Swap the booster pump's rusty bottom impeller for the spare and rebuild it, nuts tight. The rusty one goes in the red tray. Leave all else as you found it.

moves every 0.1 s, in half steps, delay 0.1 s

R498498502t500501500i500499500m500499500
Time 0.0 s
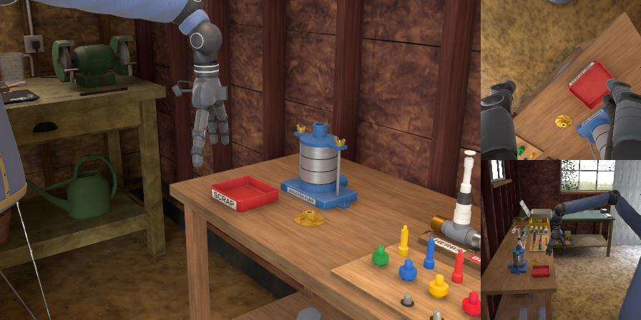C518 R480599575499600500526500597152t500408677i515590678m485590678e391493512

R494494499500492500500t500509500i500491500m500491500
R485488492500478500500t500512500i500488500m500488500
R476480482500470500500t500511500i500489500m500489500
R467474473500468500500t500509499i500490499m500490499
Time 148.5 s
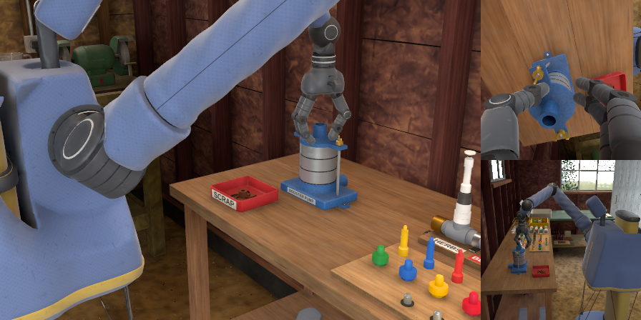C518 R554597595500600500403500474043t500468676i515534678m485534678e544488487

R518498499t500496501
Rt500495501
hold
Rt500496501
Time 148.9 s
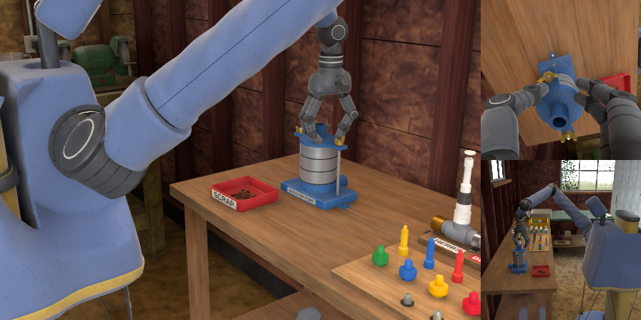C518 R557597595500600500403500474046t500466677i515534678m485534678e544488487

R499498497t500496501
R508498492
R516498483e499502487
R517498466
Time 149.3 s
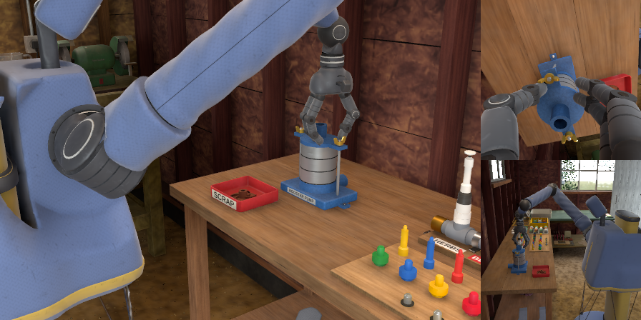C518 R558597594500600500403500474048t500464677i515534678m485534678e544488487

R507496453t500498500
R483496453
R460496466t500501499
R447498492t500503499
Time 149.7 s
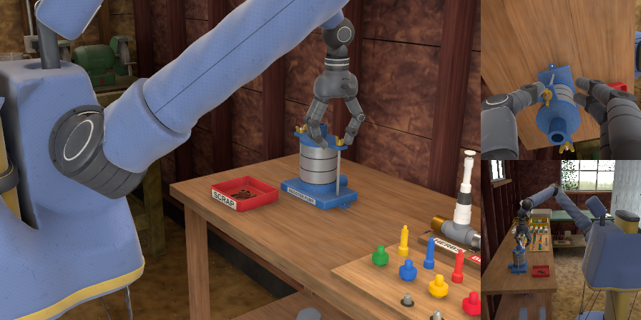C518 R558597585500600501403500474052t500460678i515534678m485534678e544489478

R446498518t500505499e496492515
R464498539t500506499
R485498550t500506499
R512498549
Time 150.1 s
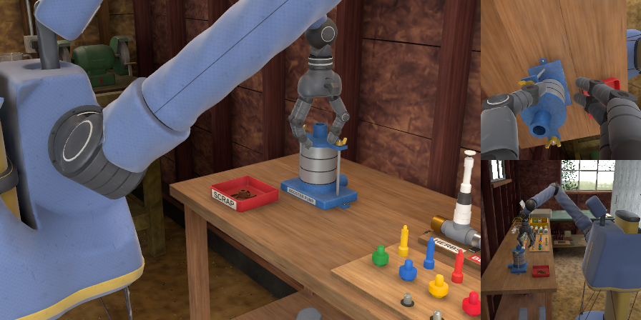C518 R549597590500600500403500475045t500466676i515534678m485534678e543487483

R534498537
R547498512
R547498487t500497501e505506489
R531498463t500495501
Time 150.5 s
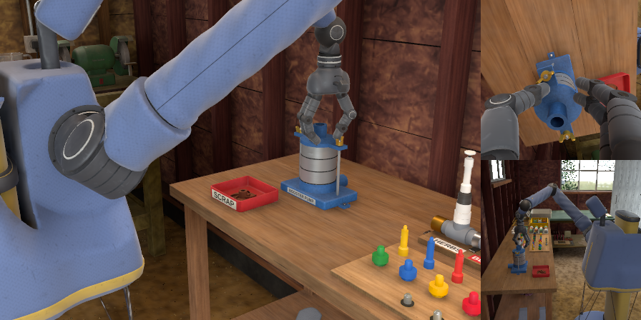C518 R557598594500600500403500474042t500469675i515534678m485534678e544488487

R510498452t500495501
R486498452t500496501
R464498463
R458496486
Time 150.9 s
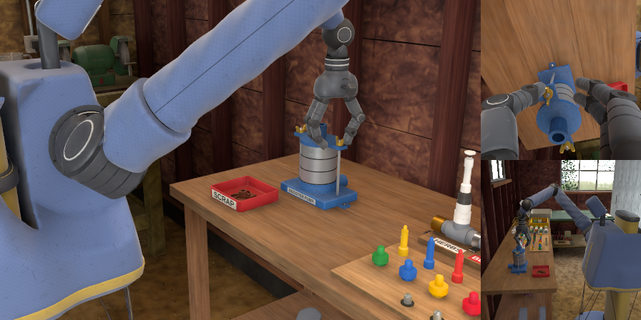C518 R558598585500600501403500474050t500462677i515534678m485534678e544489479

R463496506t500503499e496494505
R475498513
R484498511t500504499
R492498509t500504499
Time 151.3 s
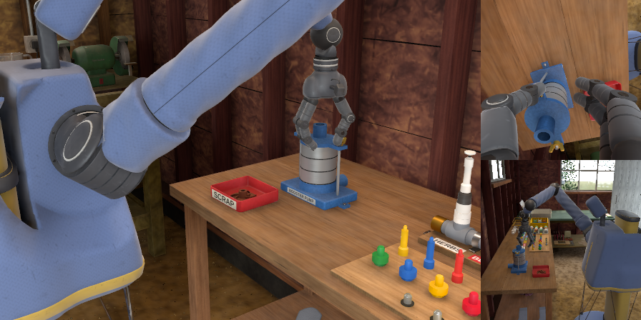C518 R552598586500600500403500475048t500463677i515534678m485534678e542488478

Rt500503500
Rt500503500
hold
hold
R493496506
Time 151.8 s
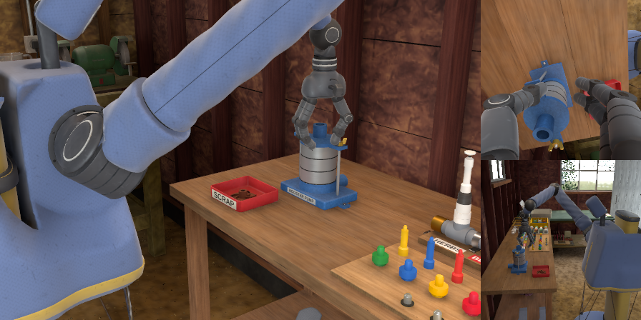C518 R552598586500600500403500475046t500466676i515534678m485534678e543488479

R492496509
R493498512
R494498513t500499500
R494498513
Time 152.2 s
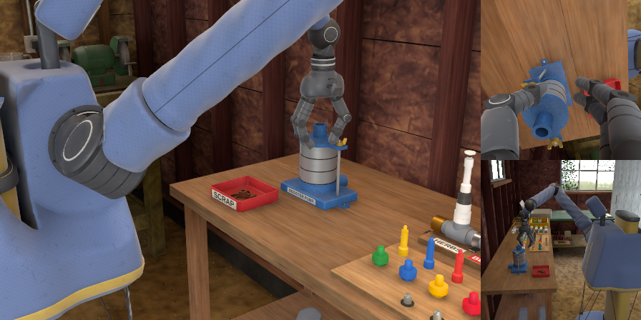C518 R551598588500600500403500475045t500466676i515534678m485534678e543488481

R496498514
R498498514
R500498515t500497500
R501498513
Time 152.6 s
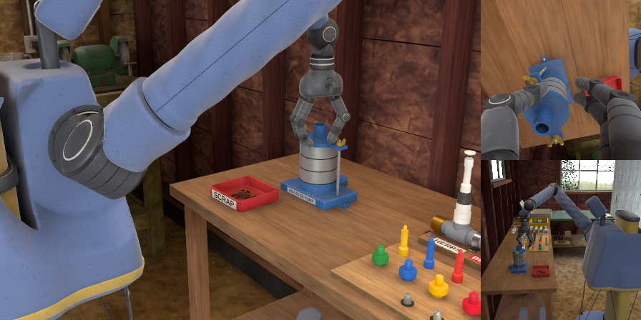C518 R551598590500600500403500475045t500467676i515534678m485534678e543487483

R503498512t500496501
R504498511
R506498511t500495501
R509498510t500494501
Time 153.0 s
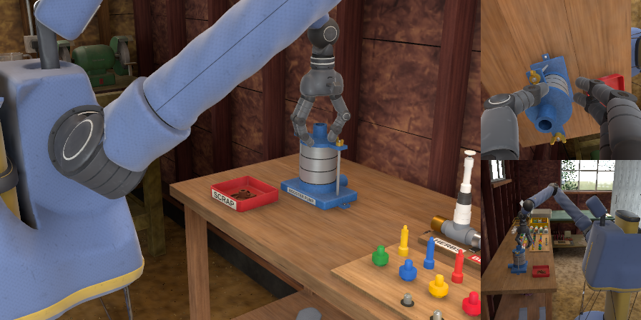C518 R551598592500600500403500475044t500467676i515534678m485534678e543487485

R509498508
R510498507t500493502
R511498505t500492502
R514498504t500490502
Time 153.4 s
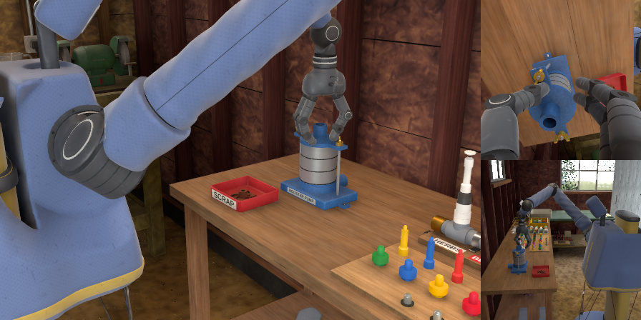C518 R553598594500600500403500474042t500469676i515534678m485534678e544488486

R497498501t500489502
Rt500487502
Rt500489502
hold
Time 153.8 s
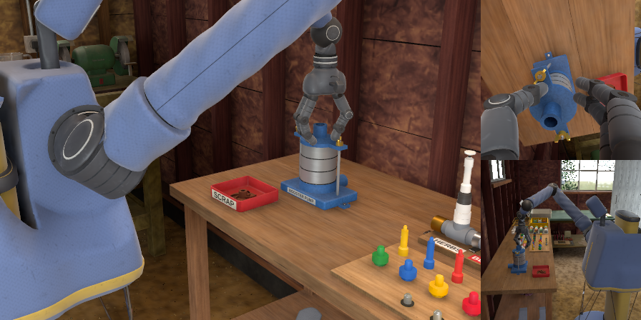C518 R553597594500600500403500474046t500465676i515534678m485534678e544488486

Rt500490501
Rt500490501
hold
R494498498
R486498496
R482494497
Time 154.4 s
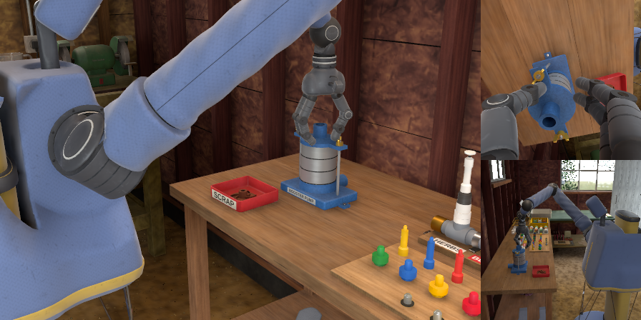C518 R552598594500600500403500474052t500460677i515534678m485534678e544488486

R484486497t500496501
R487472499t500503500
R493462501t500507499
R490454513t500508499e483478508
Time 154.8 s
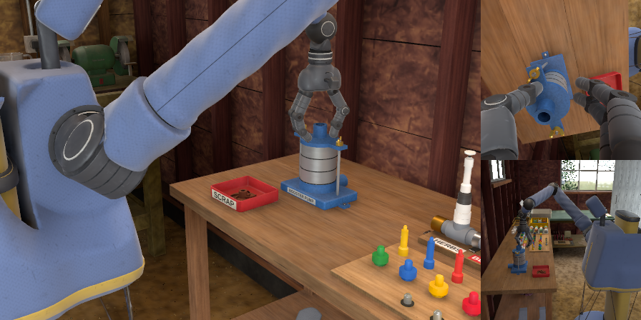C518 R550593593500600500403500474053t500459678i515534678m485534678e542486485

R483450530e479474524
R471454553e481476549
R459464574e486480568
R452478586e489486582
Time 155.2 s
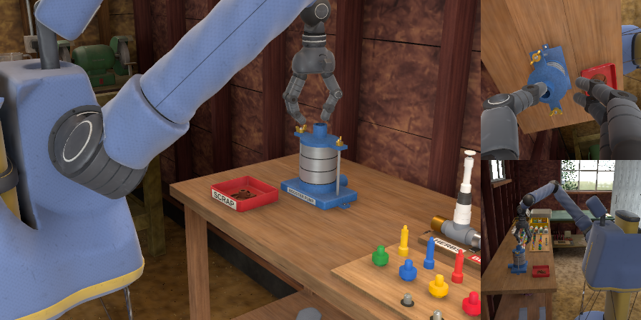C518 R546584602500600500403500474048t500464677i515534678m485534678e538481490

R452492591e491494586
R454510587e497504584
R455528579e504514578
R467544557e514524558
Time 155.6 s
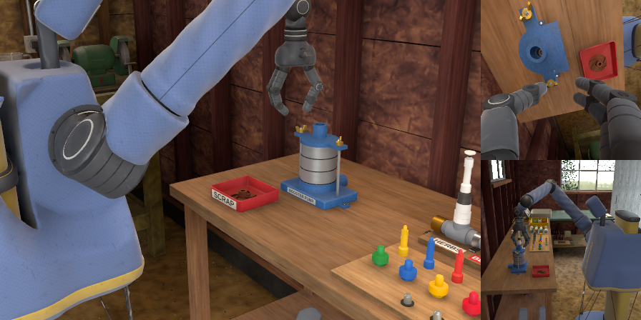C518 R536585621500600499403500474047t500464677i515534678m485534678e535478509

R482556531e524532536
R491552511e526530516
R495538502
R502518501
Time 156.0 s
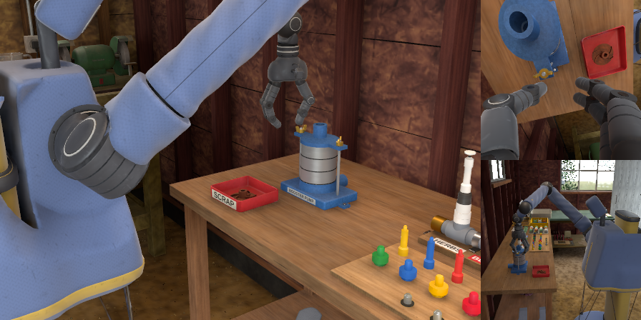C518 R533597627500600500403500474047t500464677i515534678m485534678e539484519

R511506500
R509500499
hold
hold
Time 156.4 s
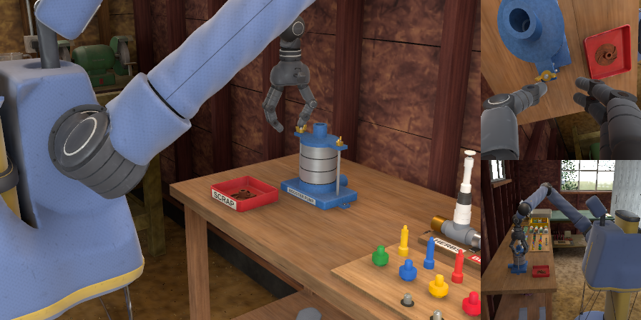C518 R535598627500600500403500474047t500464677i515534678m485534678e540485519

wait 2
R500498500
R503498497
R505498493
R505498493
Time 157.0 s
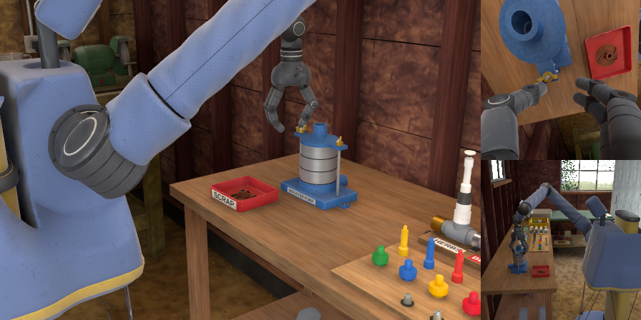C518 R536598626500600500403500474047t500464677i515534678m485534678e540485518

R506498492
R507496490
R507496490
R507498490t500499500
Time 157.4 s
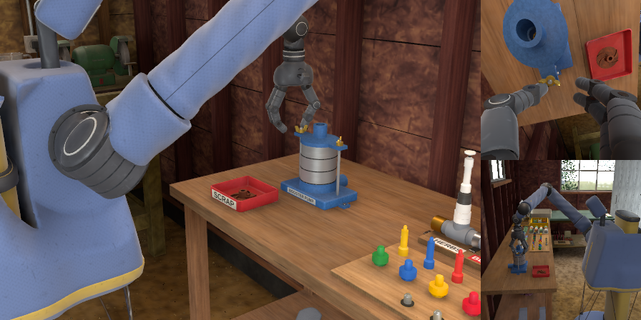C518 R537598625500600500404500474046t500465677i515534678m485534678e541486516

R505498489
R503498488
R501498487
R497498486
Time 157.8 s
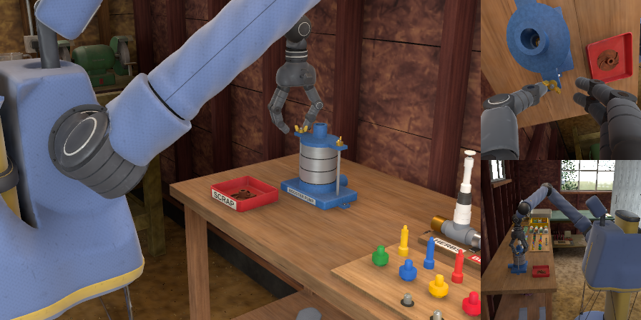C518 R539598623500600500404500474047t500464677i515534678m485534678e541486514

R496498485
R496498485
R493498486t500502499
R490498487t500503499
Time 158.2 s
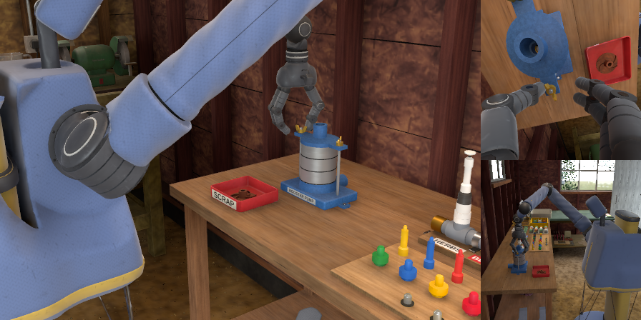C518 R538598620500600500404500474050t500461677i515534678m485534678e542486512

R490498489t500504499
R488498488t500506499e498498495
R485498489t500508498
R484498491
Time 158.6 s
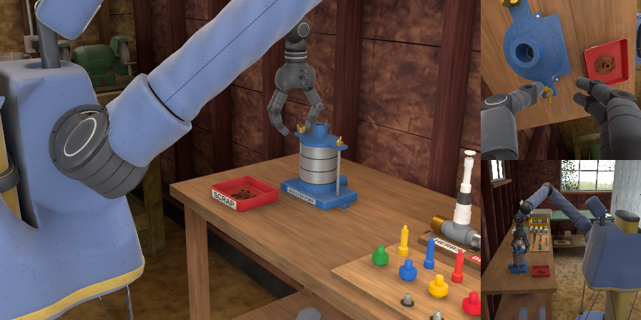C518 R537598618500600500404500474053t500459677i515534678m485534678e541485510

R483498493t500511498
R483498493t500513498
R499498502500500500500t500515498
Rt500516498
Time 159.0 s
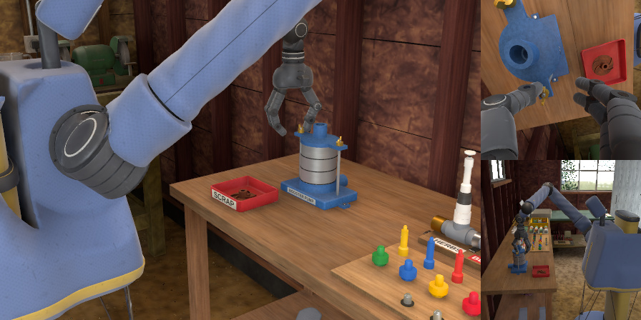C518 R536598618500600501404501474054t500458677i515534678m485534678e541485509

Rt500515497
hold
Rt500513497
R492496499t500513497
R495496502t500505498i500507500m500508500
R499496513t500495499i500516500m500516500
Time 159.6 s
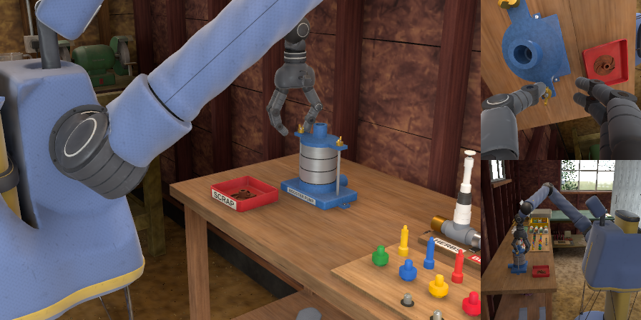C518 R537598618500600501403501474049t500463677i515534678m485534678e541485510

R505492519t500491499
R506486516t500488500m500510500
R507480509t500489500
R503468503t500493501
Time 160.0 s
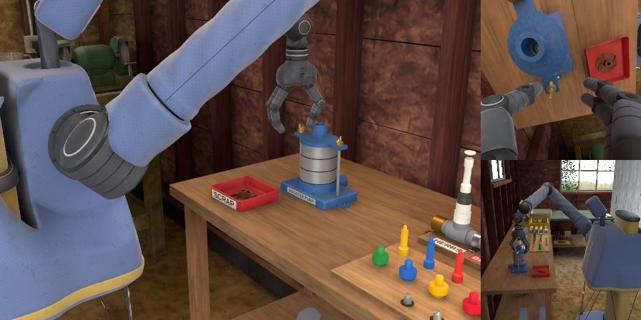C518 R539595621500600500403500474074t500452676i515550678m485549678e540485512

R499452497m500501500e481478494
R498432490
R498418480t500499500
R498414469
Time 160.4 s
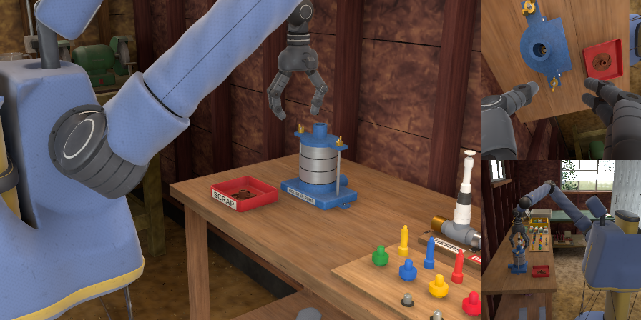C518 R539584620500600501403500474079t500449677i515550678m485550678e537480510

R500422461498500499500e461458464
R498436460e445448466
R495452465e456460470
R498478475e483486479
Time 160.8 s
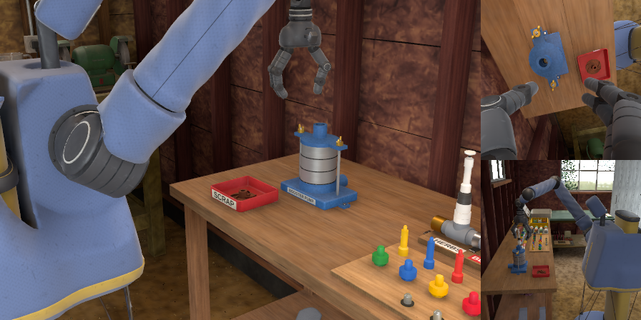C518 R539568611501600501404501474079t500448677i515550678m485550678e526469499

R500498485
hold
hold
R496498500
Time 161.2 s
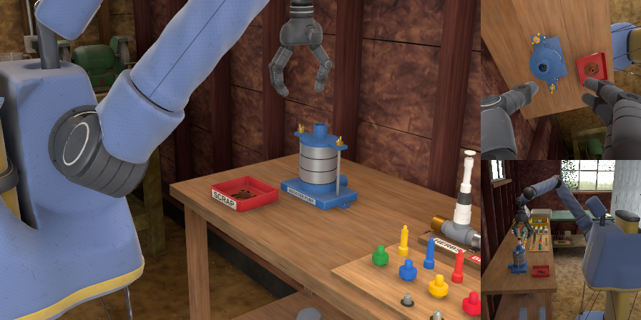C518 R540568608500600500404500474079t500448677i515550678m485550678e525469497

hold
hold
hold
hold
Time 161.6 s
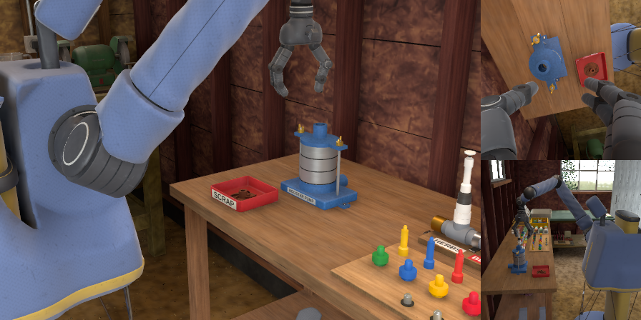C518 R540568608500600500403500474079t500448677i515550678m485550678e525469497

hold
hold
hold
hold
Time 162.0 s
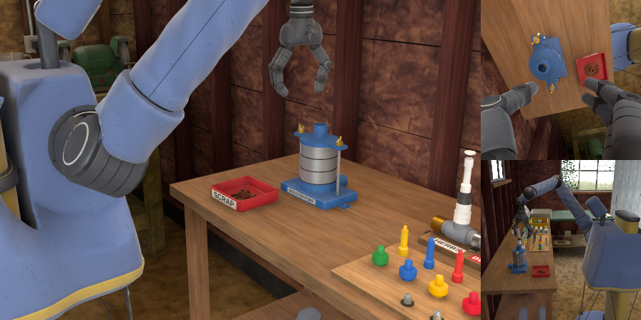C518 R540568608500600500403500474079t500448677i515550678m485550678e525469497

done
